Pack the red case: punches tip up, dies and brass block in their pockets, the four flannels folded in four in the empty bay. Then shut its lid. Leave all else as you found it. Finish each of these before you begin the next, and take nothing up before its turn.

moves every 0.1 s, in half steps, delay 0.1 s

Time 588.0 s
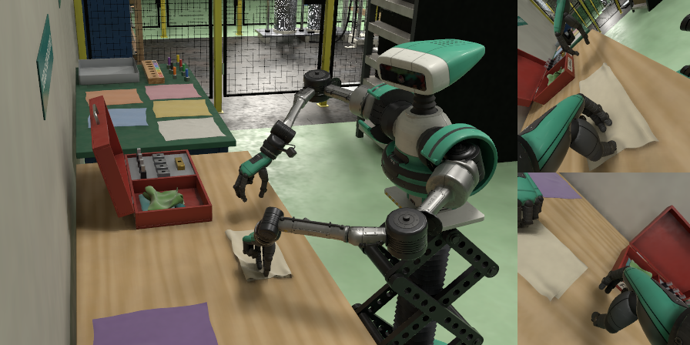C524 R498716681500600500408500461044t515518624i524576626m506576625r490540566l479539559e553651770 L507734608499600500527500404022t515485625i524446626m506449626r490460566l479461560e589678558

Li499506499
Lt501487499m500504498
Lt502473494i497509496m499510494r500500497l500500498
Lt503461488i496514493m498515490l501500497
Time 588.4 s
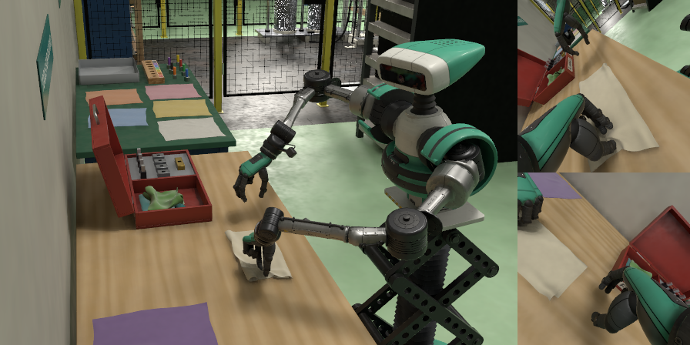C524 R498716681500600500408500461044t515518624i524576626m506576625r490540566l479539559e552651770 L507734608499600500527500404013t515481625i523452625m506454625r490460566l479461560e589678558

Lt504464487i495514493m498514491r500500497
L502510502t503469488r500500497l501499497
Lt503468488i497514493r500500497
L502510500t503467487r500500497l500500498
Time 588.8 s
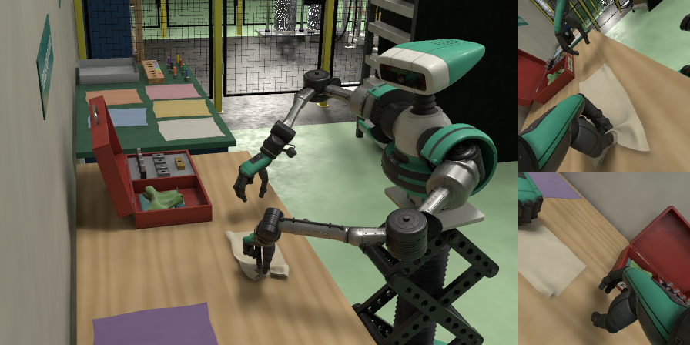C524 R498716681500600500408500461044t515518624i524576626m506576625r490540566l479539559e552651770 L507735608499600500527501404000t516471623i523455624m506457624r490460562l479460556e589678558

Lt503466486r500500497l500500498
Ll500500498
Lr500499497l500499498
Ll500499498
Ll500499498
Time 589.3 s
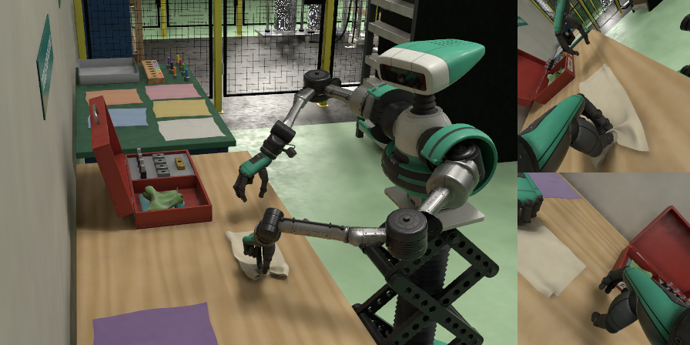C524 R498716681500600500408500461044t515518624i524576626m506576625r490540566l479539559e552651770 L507735608499600501527501404000t516470623i522455624m506456624r490460559l479460553e589678558

L502512500r500499499
Ll500499499
Lr500499499
L502510500r499499499
Lr499499499
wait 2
Lr500499500
L500500500
L502498502
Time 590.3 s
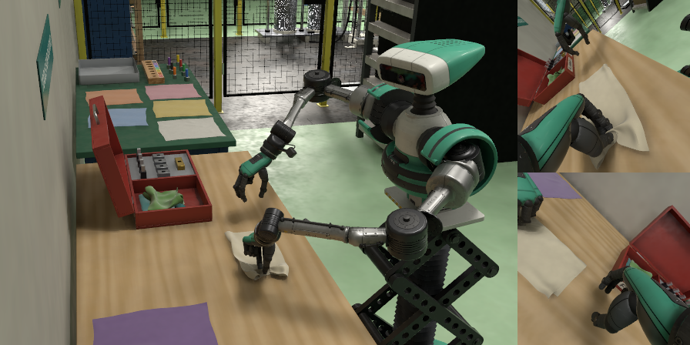C524 R498716681500600500408500461044t515518624i524576626m506576625r490540566l479539559e552651770 L507735608499600501527501404000t516470623i522455624m506456624r490457556l478458551e589678558

L501492504500500498500
L501480504
L501468504
L501464504
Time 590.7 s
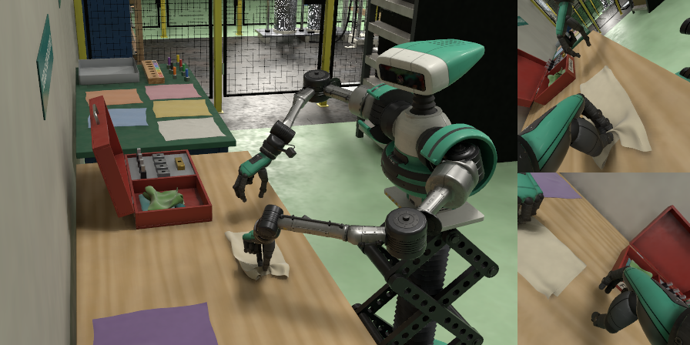C524 R498716681500600500408500461044t515518624i524576626m506576625r490540566l479539559e553651770 L507732609500600501527501404000t516470623i522455624m506456624r490457556l478458551e588677558

L499468506
L497472505
L499480506
L499484504
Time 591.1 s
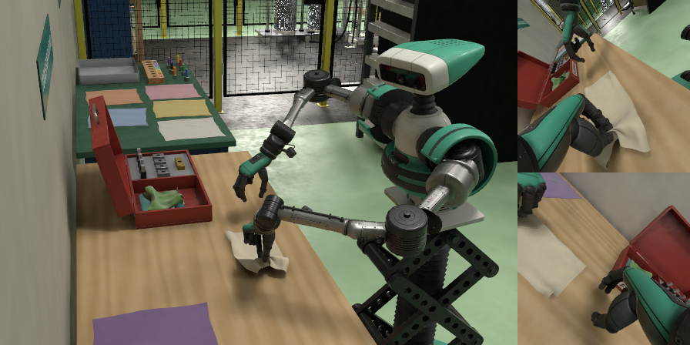C524 R498716681500600500408500461044t515518624i524576626m506576625r490540566l479539559e553651770 L506726610500600501527501404000t516470623i522455624m506456624r490457556l478458551e588675558

L502490502
hold
hold
hold
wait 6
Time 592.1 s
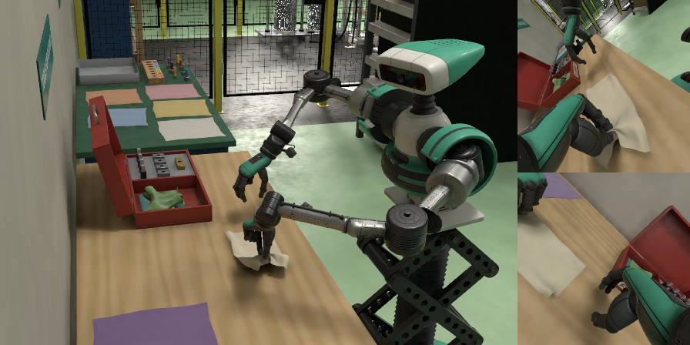C524 R498717681500600500408500461044t515518624i524576626m506576625r490540566l479539559e553651770 L507724610500600501527501404000t516470623i522455624m506456624r490457556l478458551e588674558

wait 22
L499490506498500500500
L495482513
L493470521
L492466527
L490466535498500500500
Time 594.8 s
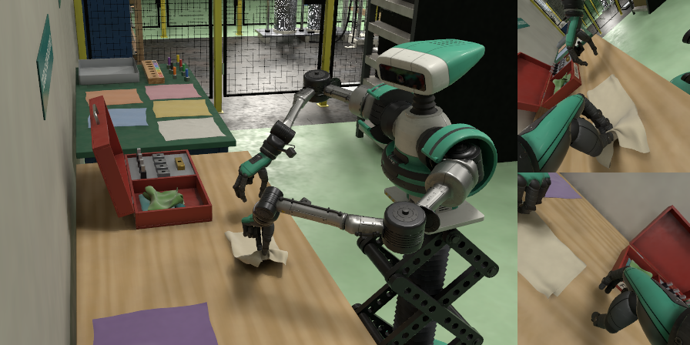C524 R498717681500600500408500461044t515518624i524576626m506576625r490540566l479539559e553651770 L506721612501600500527500404000t516470623i522455624m506456624r490457556l478458551e586673559

L489470539496500499500e475480519
L490478545494500499500e472480522
L487486546492500498500e469484528
L489498549492500498500e468490532
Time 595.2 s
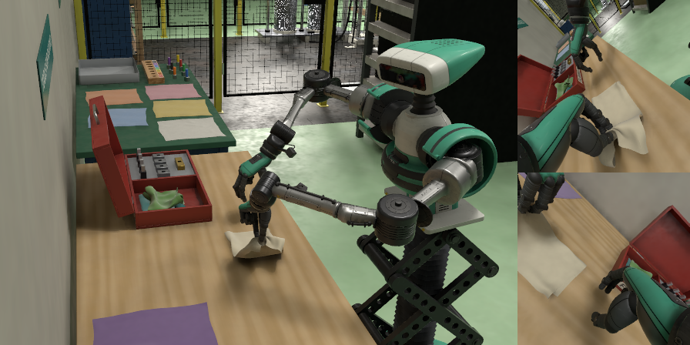C524 R498716681500600500408500461044t515518624i524576626m506576625r490540566l479539559e553651770 L504716619501600498527498404000t516470623i522455624m506456624r490457556l478458551e582670562

L487502548492500498500
L487510548490500498500
L487516546490500498500
L488520544490500498500
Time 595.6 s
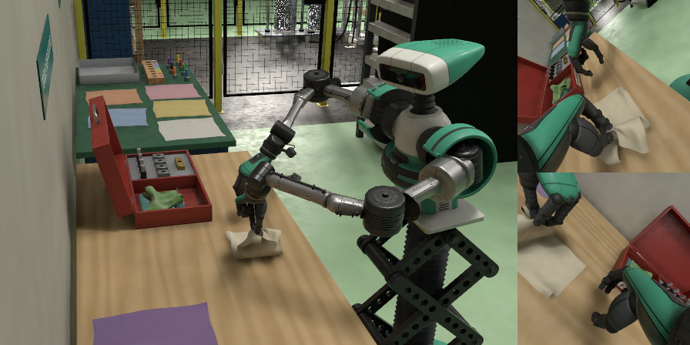C524 R498716681500600500408500461044t515518624i524576626m506576625r490540566l479539559e552651770 L501716629503600491527491404000t516470623i523455624m506456624r490457556l478458551e575668569

L488524542492500498500
L488528542494500499500
L489530539494500501500
L492532537
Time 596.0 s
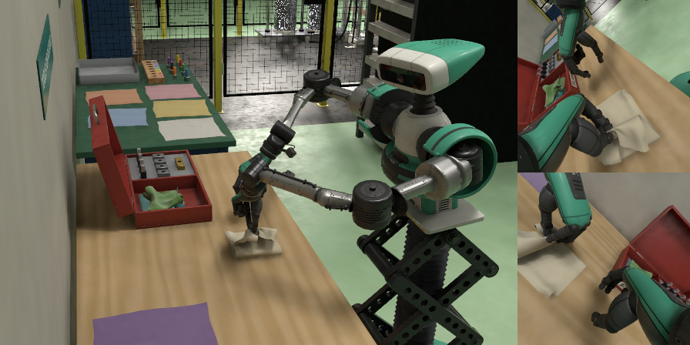C524 R498717681500600500408500461044t515518624i524576626m506576625r490540566l479539559e552651770 L498720638505599486526485405000t516470623i523455624m506456624r490457556l478458551e570669578

L492532533496500499500
L494532527
L496530519
L498524510
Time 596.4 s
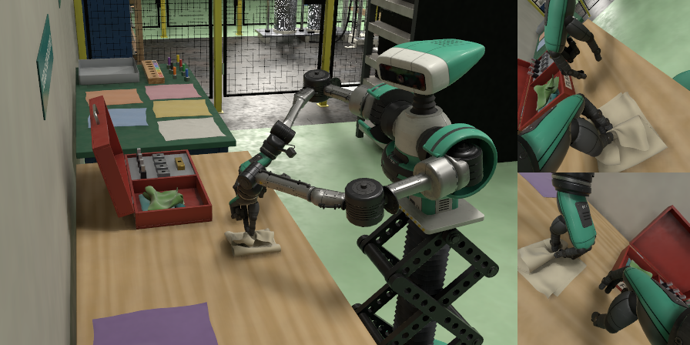C524 R498717681500600500408500461044t515518624i524576626m506576625r490540566l479539559e553651770 L497727645506598483526482405000t516470623i523455624m506456624r490457556l478458551e567671585

L499518504
hold
hold
Li495515492
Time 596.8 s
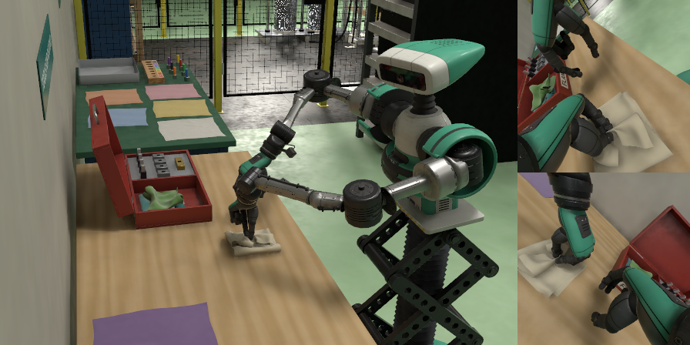C524 R498717681500600500408500461044t515518624i524576626m506576625r490540566l479539559e552651770 L496731646506598483526482405000t516470623i523455624m506456624r490457556l478458551e567673587

L500500500
hold
Lt503470488i496512494m498510492
Lt501482495i500497500m500498497r500502504l501502503
Lt500497500i502485502m500483501r501504506l501502506
Lt499504501i501482502m500481501r500502505l501502507
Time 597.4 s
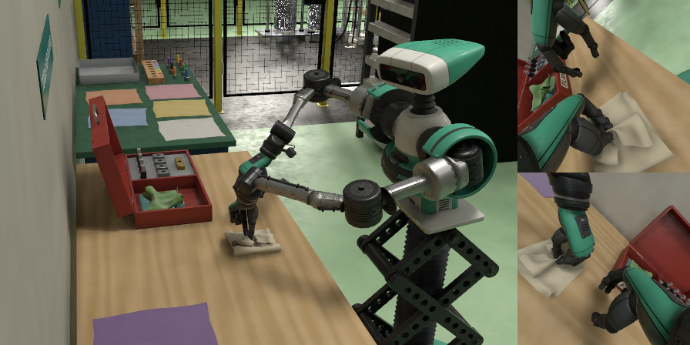C524 R498717681500600500408500461044t515518624i524576626m506576625r490540566l479539559e553651770 L496731646505598483526482405000t516467623i523451625m507452624r490458558l478459553e567673587

Lt498509501i500480500m499481501r500500503
Lt499507501i500489499m500490500r500500502l500501503
Li500497499m500497500r500500502
Lr500500502
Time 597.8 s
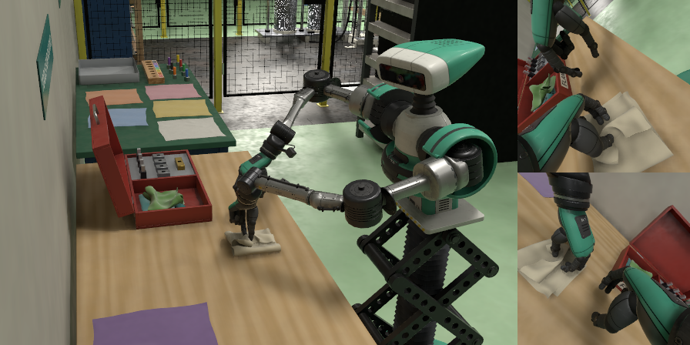C524 R498717681500600500408500461044t515518624i524576626m506576625r490540566l479539559e553651770 L496731646505598483526482405026t515473624i524432625m506432625r490460563l479461559e567673587

Lr500500502
Lr500500502
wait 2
L500486500502500502500
L500470498507500504500e504488482
L505456487513500505500e512488464
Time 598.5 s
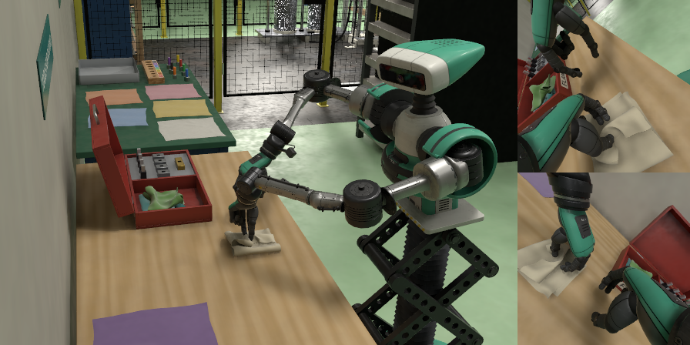C524 R498717681500600500408500461044t515518624i524576626m506576625r490540566l479539559e552651770 L496730646505598483526483405025t515473624i524434625m506433625r490460566l479461559e567673586

L511452472519500504500e522494448
L518462457521500505500
L521480445521500505500
L520500447516500504500
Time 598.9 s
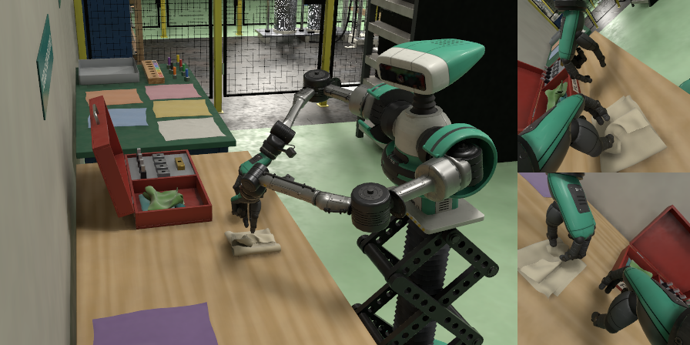C524 R498717681500600500408500461044t515518624i524576626m506576625r490540566l479539559e552651770 L498722642501600495527495404025t515473624i524434625m506433625r490460566l479461559e571672577

L518512455510500502500
L513514468506500501500
L509512477506500501500
hold
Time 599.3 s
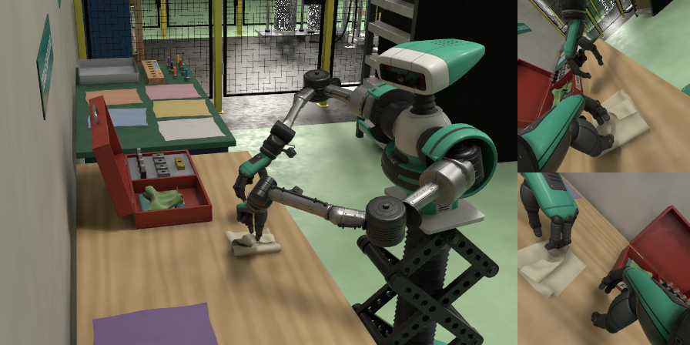C524 R498717681500600500408500461044t515518624i524576626m506576625r490540566l479539559e553651770 L501723633498600503527504404025t515473624i524434625m506433625r490460566l479461559e579675568

L501504496
L500500500
hold
hold
